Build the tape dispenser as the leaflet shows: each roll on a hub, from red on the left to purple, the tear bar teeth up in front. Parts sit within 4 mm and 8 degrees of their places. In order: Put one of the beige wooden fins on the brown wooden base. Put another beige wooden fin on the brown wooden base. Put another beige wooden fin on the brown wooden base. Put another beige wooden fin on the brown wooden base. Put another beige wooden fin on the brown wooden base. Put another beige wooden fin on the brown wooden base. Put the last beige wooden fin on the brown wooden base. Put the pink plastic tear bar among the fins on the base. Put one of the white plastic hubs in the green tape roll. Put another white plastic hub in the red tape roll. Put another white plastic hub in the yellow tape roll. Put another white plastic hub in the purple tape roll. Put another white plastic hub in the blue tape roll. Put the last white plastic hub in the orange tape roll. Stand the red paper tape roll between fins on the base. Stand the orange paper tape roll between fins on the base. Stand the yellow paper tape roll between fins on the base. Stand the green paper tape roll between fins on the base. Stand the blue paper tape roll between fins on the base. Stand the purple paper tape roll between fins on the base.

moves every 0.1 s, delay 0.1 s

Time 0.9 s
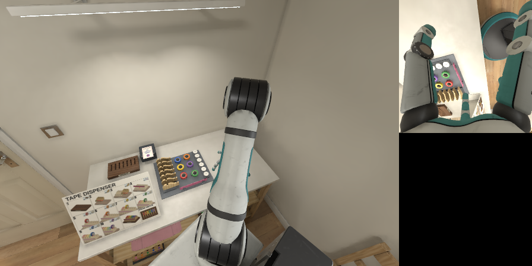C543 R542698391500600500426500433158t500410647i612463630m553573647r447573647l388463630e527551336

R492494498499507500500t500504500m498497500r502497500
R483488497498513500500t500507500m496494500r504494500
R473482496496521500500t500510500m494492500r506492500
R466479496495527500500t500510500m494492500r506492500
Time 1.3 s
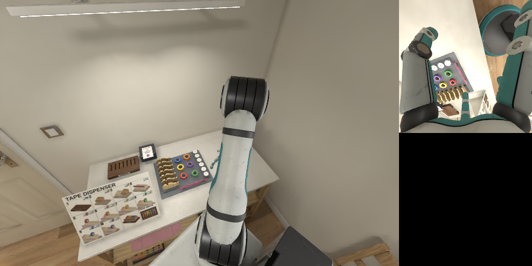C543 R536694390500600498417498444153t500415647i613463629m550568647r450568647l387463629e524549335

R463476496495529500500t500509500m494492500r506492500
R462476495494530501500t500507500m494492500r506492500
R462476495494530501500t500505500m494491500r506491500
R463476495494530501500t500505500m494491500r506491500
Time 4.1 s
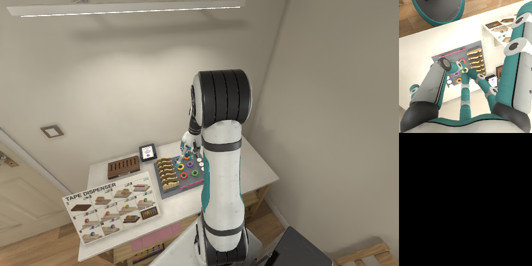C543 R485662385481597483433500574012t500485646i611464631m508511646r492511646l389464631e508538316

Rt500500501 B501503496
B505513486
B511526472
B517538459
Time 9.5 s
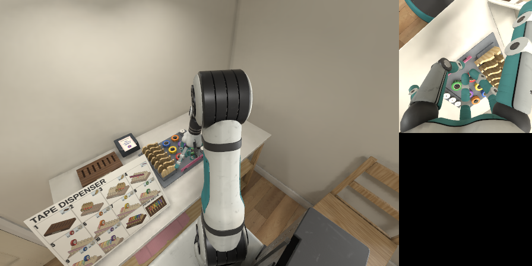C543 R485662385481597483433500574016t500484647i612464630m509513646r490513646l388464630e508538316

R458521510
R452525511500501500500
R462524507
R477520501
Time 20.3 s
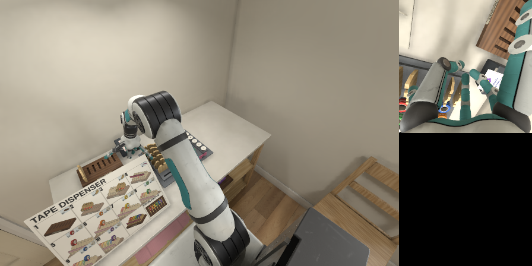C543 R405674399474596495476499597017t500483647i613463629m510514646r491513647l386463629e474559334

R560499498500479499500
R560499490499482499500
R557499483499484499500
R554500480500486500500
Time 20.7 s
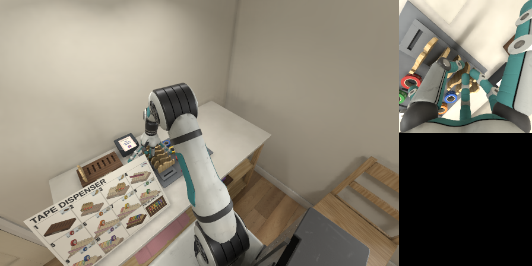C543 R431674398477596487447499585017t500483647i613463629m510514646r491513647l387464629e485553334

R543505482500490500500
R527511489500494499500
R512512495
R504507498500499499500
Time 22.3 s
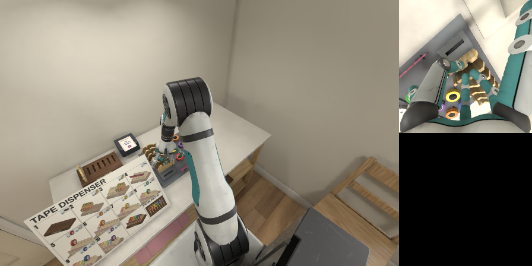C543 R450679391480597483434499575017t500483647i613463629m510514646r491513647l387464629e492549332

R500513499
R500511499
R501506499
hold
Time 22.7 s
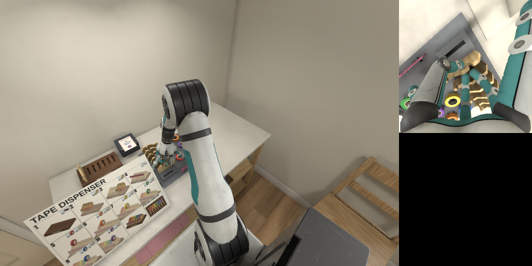C543 R450684390480596482433500574017t500483647i613463629m510514646r491513647l387464629e490552335

hold
hold
Rt500502500r501499500
Rt500505500m498497501r503496500
Rt500505500
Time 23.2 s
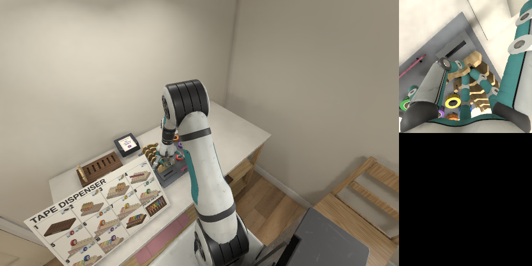C543 R450685390480596482433500574016t500484647i613463629m510514646r491513647l387464629e490552335

Rt500505500m497496500r503495500
Rm496495500
Rt500500499m496495499r500499499
R501498500t500506497m497496497r504495497
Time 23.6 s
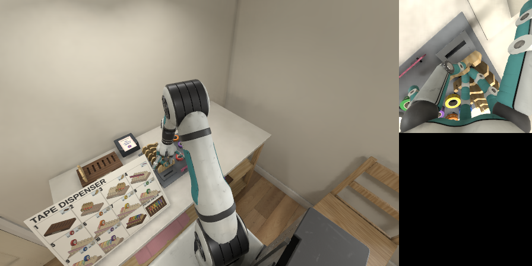C543 R450685390480596482433500574009t500488648i613463629m507510648r493510648l387464629e490552335

R502488501t500516490i496502504m493490491r509488491l503500502
R504475503t500525483i494502505m488484486r514481485l506501505
R504460509500501500500t500526481i494502505m487481484r515479483l506502505
R499454516500503500500i494502505l506502505
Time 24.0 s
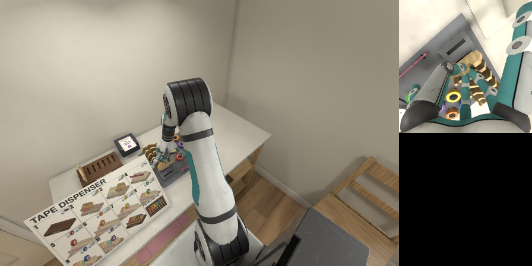C543 R451678391480596482433500574005t500490646i609465633m506509646r494509647l391464632e492550333

R478467521500508500500i494502505l506502505
R455485523500512500500i494502505r513479483l506502505
R442496520500515500500i494502504l506502504
R439499514500517501500i494502504l506502504
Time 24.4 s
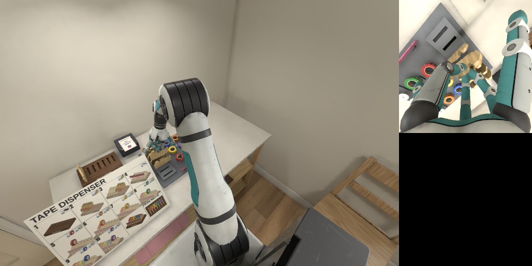C543 R438666401479597485444500583005t500490646i602467638m506509646r494509647l397467638e490550332

R439499504500521502500
R439499495500524502500i495502503l506502503
R439499488500526502500
R439499483500528502500i496501502l505502503
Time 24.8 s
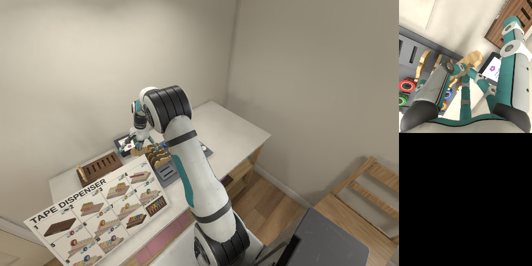C543 R411666402474596493473500596005t500490646i596469642m506509646r494509647l405469642e479556334

R439499481501529502500i497501502l505502502
R439499481501528502500
R440500481500528502500
R440499481500528502500
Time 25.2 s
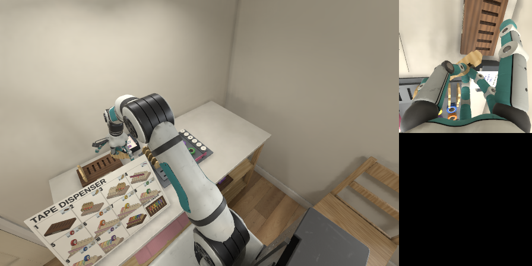C543 R384666395472596505515500599005t500490646i593470644m506509646r494509647l411471645e468559329

R440499481500528502500
R440499481500529502500t500524482i501500499m488482485r512478482
R442499481500528502500
R446499483501526502500
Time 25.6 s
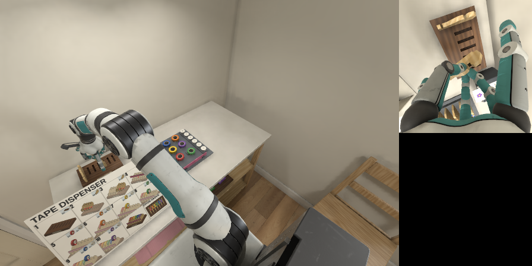C543 R358666388475595516555501584005t500490646i592470644m506509646r494508647l411471645e455568325

R459500487501520502500i498500501r512478483
R474502492500513502500
R489501496500506501500
hold
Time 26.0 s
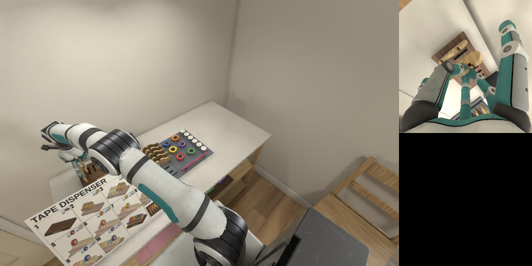C543 R342667383478595522575502567005t500490646i591470645m506509646r494508647l411471645e443581322

hold
R502499500500500501500
hold
hold
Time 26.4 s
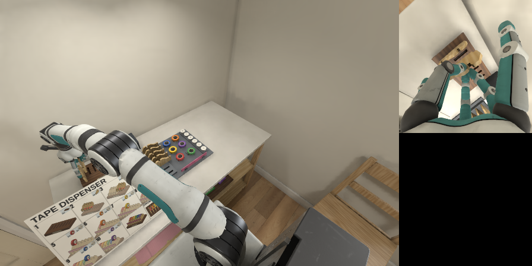C543 R342667383478595523575502566005t500490646i591470645m506509646r494508647l411471645e443582321

hold
hold
hold
R502498500t500524483m489482486r512477482
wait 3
R502507501
R502517501500500499500
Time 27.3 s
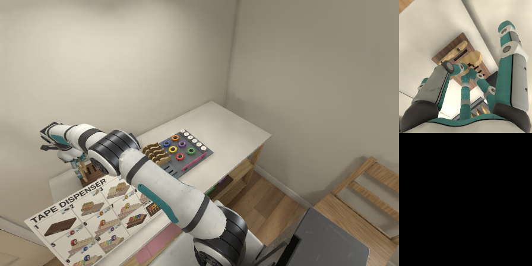C543 R342667383478595523575502566005t500490646i591470645m506509646r494508646l411471645e443582321

R502524501
R502524500501500499500
R503519500
R502512499
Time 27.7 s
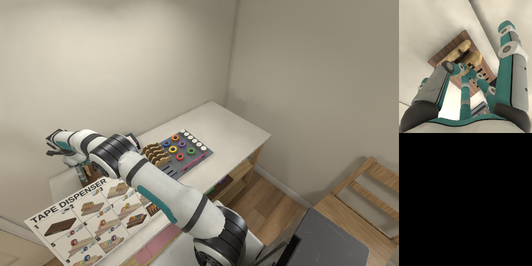C543 R342678383480595523575500566005t500490646i591470645m506509646r494508646l411471645e441586322

R502508500
R501506500r511476482
R502502499
R503501498499499500500
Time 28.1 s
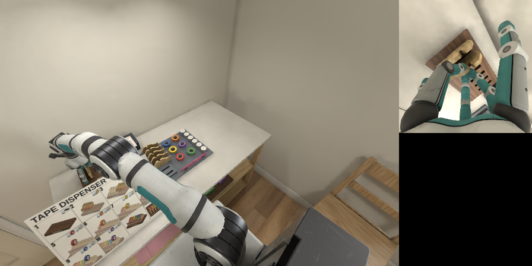C543 R342681384479595523575500566005t500490646i591470645m506509646r494508646l411471645e440588323

R501503500497500498500
R500504502496500496500
R499506502496500496500
R500507502496500497500
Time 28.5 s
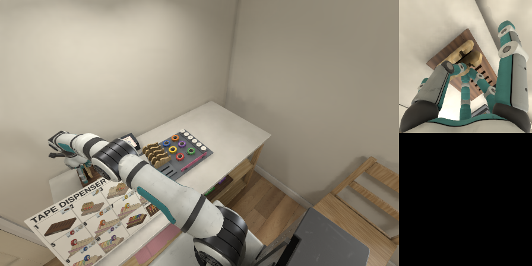C543 R341681384482596520575500567005t500490646i591470645m506508646r494508646l411471645e439592324

R502508501
R503509500
R503509500499500499500
hold
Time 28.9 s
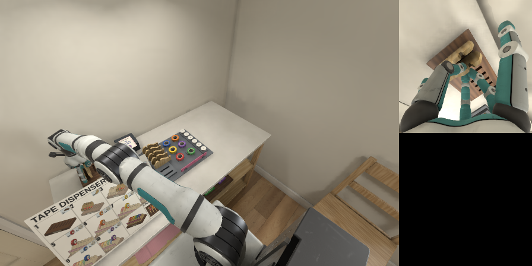C542 R341682385484597517575501567005t500490646i591470645m506508646r494508646l411471645e438598325

R503509500
Rm490483487r510476482
R503508500
R503500499501500500500
R504491499502500501500
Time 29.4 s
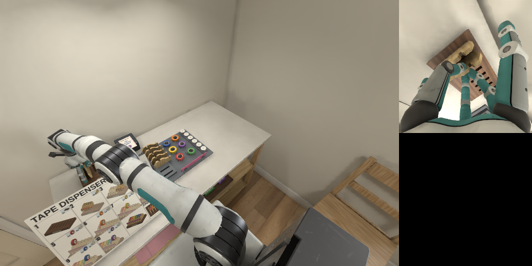C542 R340682385484597517574501567004t500490646i591470645m506508646r494508646l411471645e437599326

R503484499502500502500
R503479499502500503500
R503486499
R502494499
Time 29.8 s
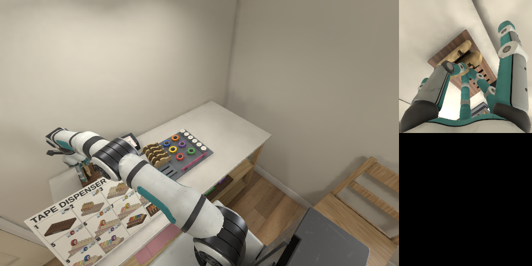C543 R342677384482596520574500567005t500489646i591470645m506508646r494508646l411471645e440590324

hold
hold
hold
R502503499501500502500r510475481
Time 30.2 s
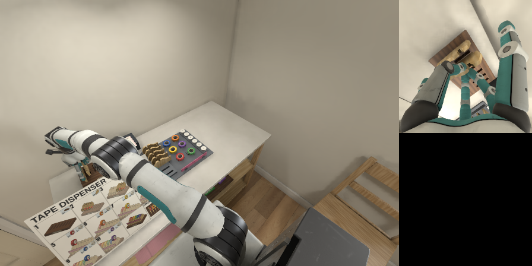C543 R342676384481596520574500567005t500489646i591470645m506508646r494508646l411471645e440590323

R503509498501499504500
R503510498501499504500
R502508499
R501506500m491483488
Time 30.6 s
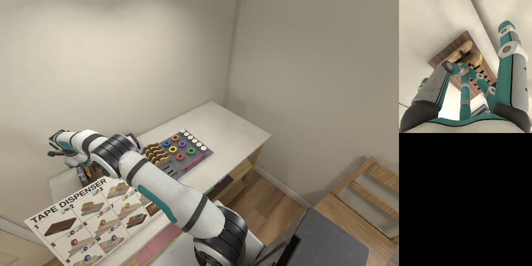C543 R342679383477595521574503567005t500489646i591470645m506508646r494508646l411471645e441587323

R501505500
R502503499
R503501498499500500500
R501500500498500498500
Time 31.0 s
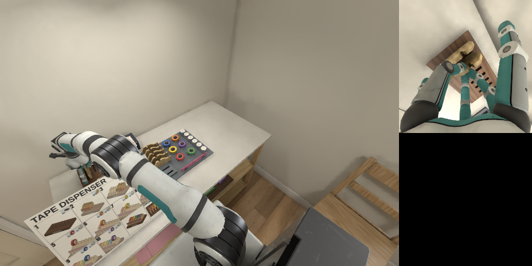C543 R342682383477595521574503567005t500489646i591470645m506508646r494507646l411471645e441588323

R500502503496500496500
R499503503496500496500
R499503503497500498500
R500502501498500499500
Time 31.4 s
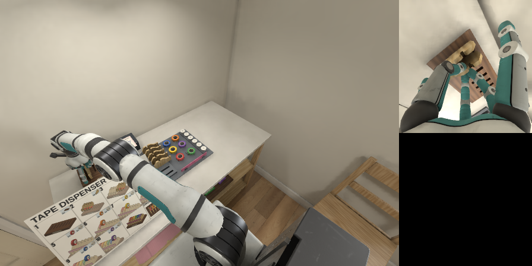C543 R342683384481597517574503567005t500489646i591470645m506508646r494508646l411471645e439594325

R502502500
R501501500
Rt500525482m492483488r510475481
hold
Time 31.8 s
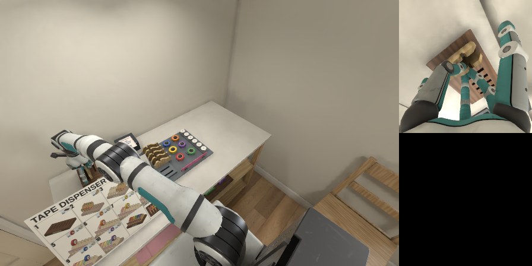C543 R341684384482597515574503567005t500489646i591470645m506508646r494508646l411471645e438598326

hold
Rt500514492m496491495r506487492
Rt500501500m499500500r500499500
Rt500499500m500501500r499500500
Rm500500499r500500499
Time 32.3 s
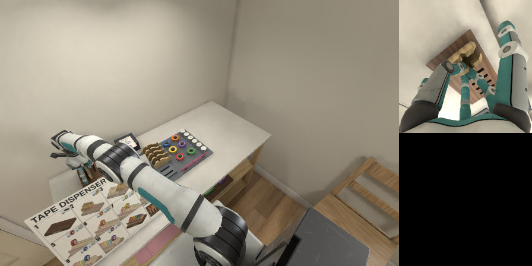C543 R341684384482597515574503567006t500488647i591470645m506509646r493508647l411471645e438598326

Rt500500499m501500499r500500499
Rt500500499i501500499m501501499r499501499l498499499
Rt500496499m502503500r497503499
Rm502503500r497504499
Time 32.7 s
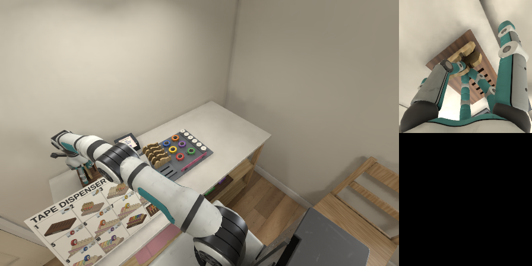C543 R341684384482597515574503567010t500487647i591470645m507510646r492510647l411471645e438598326

Rr498503500
Ri502499499m501501500l499500499
R502490499r500500501
R502476499
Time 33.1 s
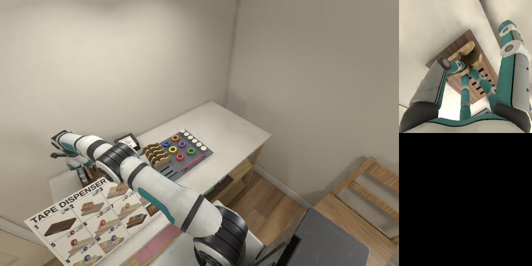C543 R341684384482597515574503567016t500484646i592470644m509513646r490513646l409470644e438598326

R510466502500496500500i506498497l494498497
R524464506500489500500i512496493l490497495
R540472510500483500500i513496491m500500501r500501500l485495491
R551486512500478500500i512496490m500501501
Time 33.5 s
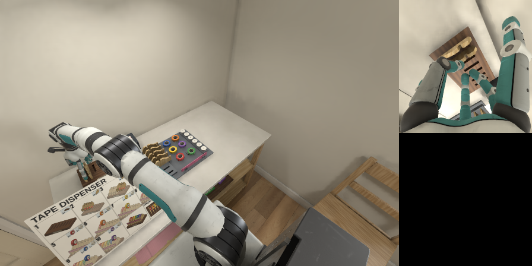C543 R346673385481597514568503573017t500483646i598468641m509513646r490513647l404469641e443587325

R557497513500474500500i508498493l491497493
R560499514500472501500i509497492l493497494
R563499515500471501500
R565499516500470500500i504499496l496499497
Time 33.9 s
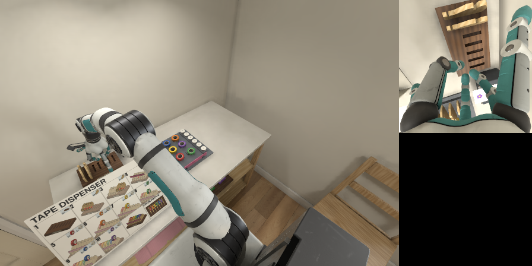C543 R369669390476597507537503593018t500483646i608465633m509514647r490514647l391465632e457568328

R564499516501470500500
R564499515501470500500
R564499515500470500500
R564499514500470500500
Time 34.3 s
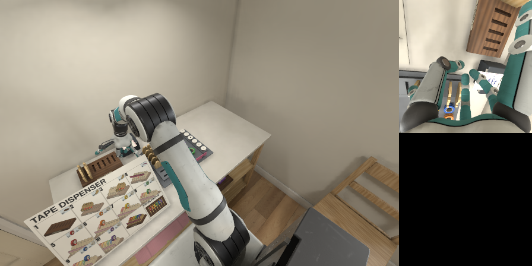C543 R396669397475597497494501600018t500483646i612464630m509514647r490514647l387463629e471559331

R564499512501471500500
R565499505501474500500
R564501497500476500500
R560507491500480499500
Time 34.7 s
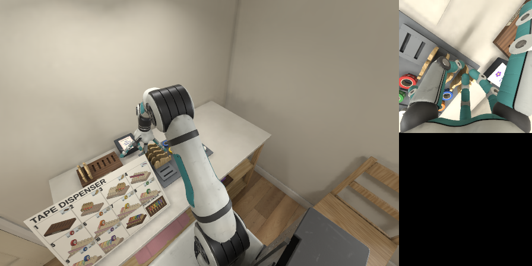C543 R424669401477596488453500588018t500483646i612464630m509514647r490514647l387464629e482554334

R549514489500484499500
R527520493500491499500
R509522498
R502514500
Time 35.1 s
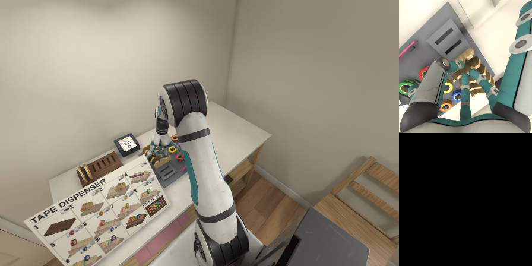C543 R443675397480596483434500575018t500483646i612464629m509514647r490514647l387464629e489552335

hold
hold
R500499499
hold
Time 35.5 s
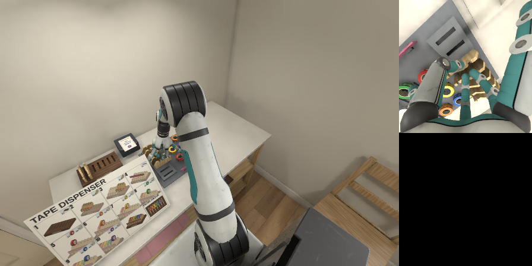C543 R444679397481597483434500575018t500483646i612464629m509514647r490514647l387464629e489553336

hold
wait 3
R500499499
hold
hold
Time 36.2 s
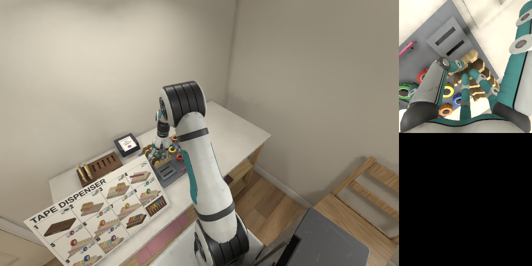C543 R444679397481597483434500575018t500483646i612464629m509514647r490514647l387464629e488553336

R501506500
R501513500501499501500
R500515500
R500511500
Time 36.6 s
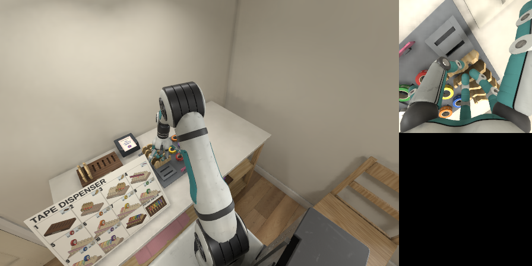C543 R444682397480597483434500575018t500483646i612464629m509514647r490514647l387464629e488555337

R501506500
R501501499
hold
hold
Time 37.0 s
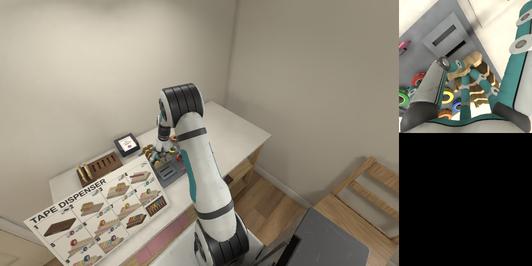C543 R444685397480597483433499574018t500483646i612464629m509514647r490514647l387464629e487556339

Rt500501500m499498500r501499500
Rt500504500m497496500r503496500
Rm497495500
Rt500504501m497495500r503496500
Rt500504501m497495500r503495500
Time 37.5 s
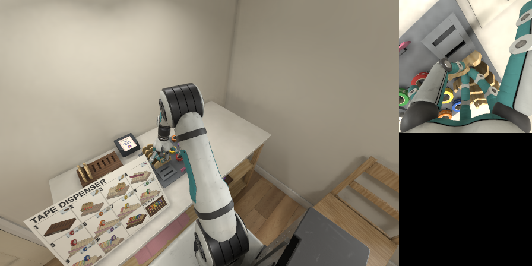C543 R443685397480597483433499574011t500486646i612464629m507510647r492511647l387464629e487556339

Rt500499500m499499499r504495499
R501498499t500502499m498497499r502498499
R501488499t500512493i498500502m493491494r506492494l502500501
R500475500t500522486i495501504m488484487r511485487l504501504
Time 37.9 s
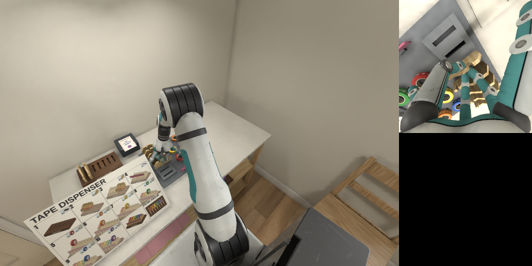C543 R444684397480597483433499575008t500486647i612464630m507509648r493509648l387464629e487556339

R496461501500502500500t500527480i494502505m484479481r515480482l506502505
R488455503500504500500t500526481i494502505m485480482r514481483l506502505
R470467507500510500500t500525482i494502505l506502505
R452485510499516501500i494502505l506502505
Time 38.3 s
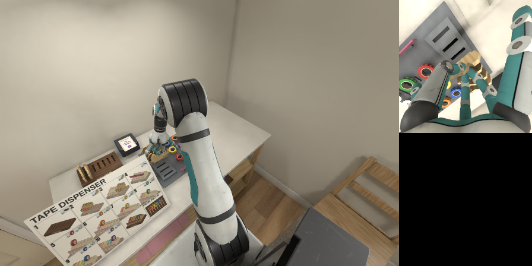C543 R439668399479597485437499578004t500489646i606465635m506507647r494507646l394465635e489550333

R441496508499521501500i494502504r514482484l506502504
R440498502500525501500i494502504l506502504
R441499494500528502500i494502504l506502504
R442499488500529503500i493502504l507502504
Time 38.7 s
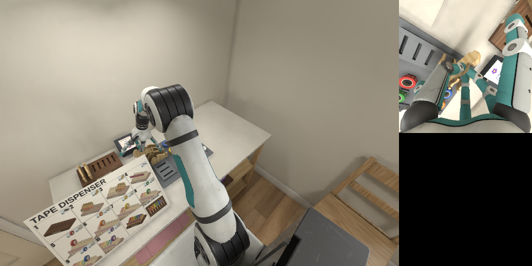C543 R414666401475596491466500594004t500489646i599468640m506507647r494508646l401468640e481554333

R441499486500530502500
R441499486500531502500
R441499486501531502500i496502502l503501502
R442499486501530502500
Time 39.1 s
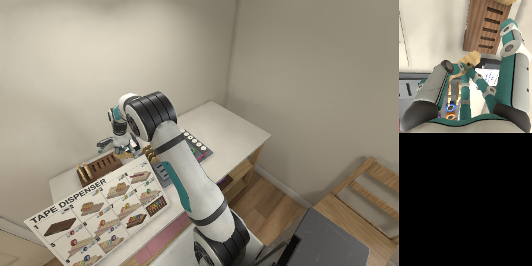C543 R388666396472596504511500599004t500489646i593470643m506507647r494508646l407470643e470558329

R442499486500530503500
R443499486500530503500
R445499486500529502500
R448499487500527502500i499500500l499500499
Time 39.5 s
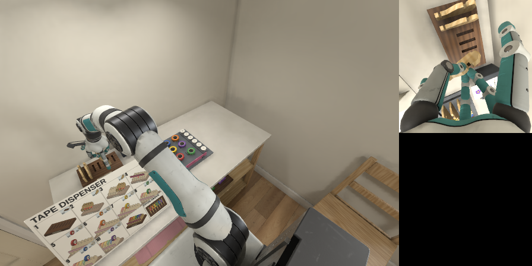C543 R363666391474595516553500585004t500489646i590471645m506507647r494508646l409470645e457566325

R459501491500521502500
R474502494500515502500
R488501497501508501500l502500500
hold
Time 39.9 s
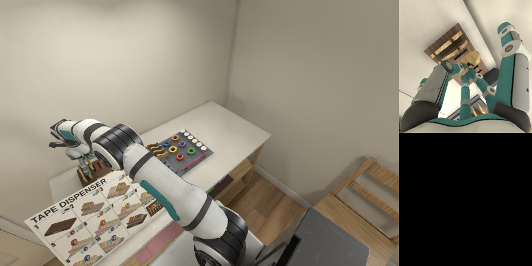C543 R347667387478595523575501566004t500489646i589471645m506507647r494508646l408470644e446578323

Rl503501501
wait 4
R502498500
hold
hold
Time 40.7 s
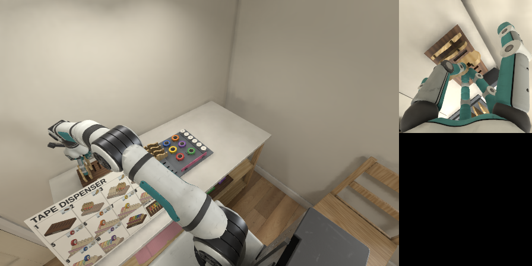C543 R347667387478595524575501566004t500489646i589471645m506507647r494508646l411471645e445579323

R502499500
hold
R502499500
R502506500500500501500
R502515500502500502500
R503522501503500502500
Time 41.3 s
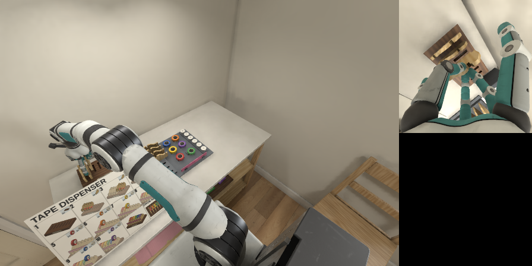C543 R347669388477594524575501566004t500489646i589471645m506507647r494508646l411471645e445579323

R502524500503500502500
R502520500
R502514500
R502507500
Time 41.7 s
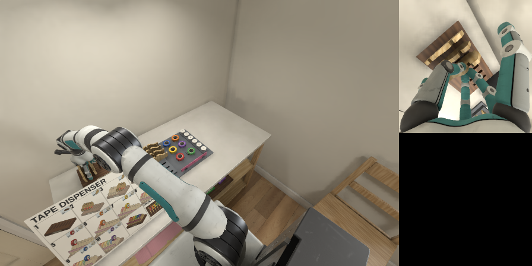C543 R347679388476593527575500566004t500489646i589471645m506507647r494508646l411471645e444581323

R502505500
R502503499
R502501499
R501500500498500499500
